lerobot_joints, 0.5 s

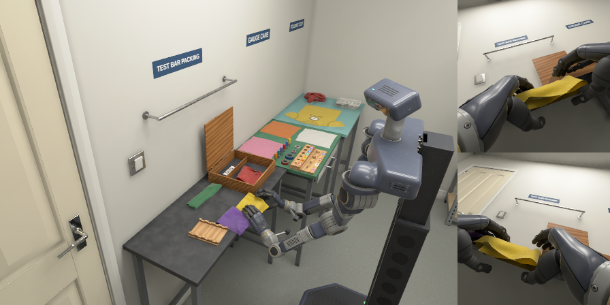R joints 2 11 -11 42 163 -65 -154, 554 -58 793, 82 53 -20, 24 0 97, 70, tips 15 4 124, 21 89 125, 4 90 125, -13 90 122, -28 92 108. L joints -54 29 101 41 99 -75 -145, 562 32 776, 83 -48 -27, -31 1 -95, 60, tips 15 -10 124, 21 -84 125, 4 -86 125, -12 -86 122, -27 -86 109. Torso joints 569. Base. Camera 38 1206 1831, 43 -77 -48, -87 -49 1
{"right_j1.pos": 1.6, "right_j2.pos": 10.5, "right_j3.pos": -11.2, "right_j4.pos": 42.2, "right_j5.pos": 162.6, "right_j6.pos": -65.2, "right_j7.pos": -154.3, "right_grip.pos": 73, "right_thumb_x.pos": 14.7, "right_thumb_y.pos": 4.5, "right_thumb_z.pos": 124.4, "right_index_x.pos": 21.0, "right_index_y.pos": 89.3, "right_index_z.pos": 125.4, "right_middle_x.pos": 4.2, "right_middle_y.pos": 89.6, "right_middle_z.pos": 125.2, "right_ring_x.pos": -12.8, "right_ring_y.pos": 90.4, "right_ring_z.pos": 121.6, "right_little_x.pos": -27.5, "right_little_y.pos": 91.7, "right_little_z.pos": 108.3, "left_j1.pos": -54.4, "left_j2.pos": 29.2, "left_j3.pos": 101.4, "left_j4.pos": 41.3, "left_j5.pos": 99.4, "left_j6.pos": -75.4, "left_j7.pos": -144.5, "left_grip.pos": 62, "left_thumb_x.pos": 15.0, "left_thumb_y.pos": -9.8, "left_thumb_z.pos": 124.1, "left_index_x.pos": 20.8, "left_index_y.pos": -83.8, "left_index_z.pos": 125.0, "left_middle_x.pos": 4.2, "left_middle_y.pos": -85.6, "left_middle_z.pos": 125.3, "left_ring_x.pos": -12.0, "left_ring_y.pos": -86.0, "left_ring_z.pos": 121.8, "left_little_x.pos": -27.4, "left_little_y.pos": -86.4, "left_little_z.pos": 108.8, "t1.pos": 569.0, "forward.pos": 0.0, "left.pos": 0.0, "turn_left.pos": 0.0}

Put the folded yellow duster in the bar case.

{"right_j1.pos": 1.5, "right_j2.pos": 10.7, "right_j3.pos": -11.2, "right_j4.pos": 42.0, "right_j5.pos": 162.7, "right_j6.pos": -65.2, "right_j7.pos": -154.4, "right_grip.pos": 73, "right_thumb_x.pos": 14.9, "right_thumb_y.pos": 4.2, "right_thumb_z.pos": 124.4, "right_index_x.pos": 21.7, "right_index_y.pos": 89.3, "right_index_z.pos": 125.4, "right_middle_x.pos": 3.8, "right_middle_y.pos": 90.0, "right_middle_z.pos": 125.0, "right_ring_x.pos": -12.8, "right_ring_y.pos": 90.2, "right_ring_z.pos": 121.7, "right_little_x.pos": -27.4, "right_little_y.pos": 91.8, "right_little_z.pos": 108.6, "left_j1.pos": -55.6, "left_j2.pos": 29.0, "left_j3.pos": 102.1, "left_j4.pos": 42.2, "left_j5.pos": 99.8, "left_j6.pos": -75.3, "left_j7.pos": -144.1, "left_grip.pos": 61, "left_thumb_x.pos": 15.2, "left_thumb_y.pos": -9.6, "left_thumb_z.pos": 124.1, "left_index_x.pos": 20.8, "left_index_y.pos": -84.0, "left_index_z.pos": 125.0, "left_middle_x.pos": 3.2, "left_middle_y.pos": -82.2, "left_middle_z.pos": 124.5, "left_ring_x.pos": -13.0, "left_ring_y.pos": -82.5, "left_ring_z.pos": 121.2, "left_little_x.pos": -27.5, "left_little_y.pos": -86.5, "left_little_z.pos": 108.8, "t1.pos": 569.0, "forward.pos": 0.0, "left.pos": 0.1, "turn_left.pos": 0.0}
